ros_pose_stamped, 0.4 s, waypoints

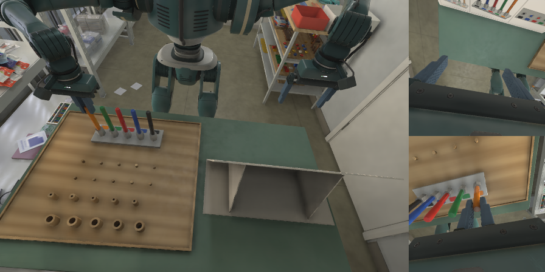R 439 -258 955, 0 -1 -100, 2 -100 1, 14. L 392 397 1043, 0 0 -100, 0 -100 0, 110. Base. Camera 842 98 1420, -60 3 -80, -7 99 9
right_pose: {position: {x: 0.4388, y: -0.2581, z: 0.9546}, orientation: {x: 1.000, y: 0.008, z: -0.002, w: 0.003}}
right_gripper: {position: 0.0139}
left_pose: {position: {x: 0.3924, y: 0.3966, z: 1.0431}, orientation: {x: 1.000, y: 0.000, z: 0.001, w: 0.000}}
left_gripper: {position: 0.1100}
base: {forward: 0.0000, left: 0.0000, turn_left: 0.000}

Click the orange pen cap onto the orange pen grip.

right_pose: {position: {x: 0.4383, y: -0.2583, z: 0.9536}, orientation: {x: 1.000, y: 0.008, z: -0.006, w: 0.005}}
right_gripper: {position: 0.0247}
left_pose: {position: {x: 0.3931, y: 0.3962, z: 1.0432}, orientation: {x: 1.000, y: 0.000, z: 0.000, w: 0.000}}
base: {forward: 0.0000, left: -0.0001, turn_left: 0.000}
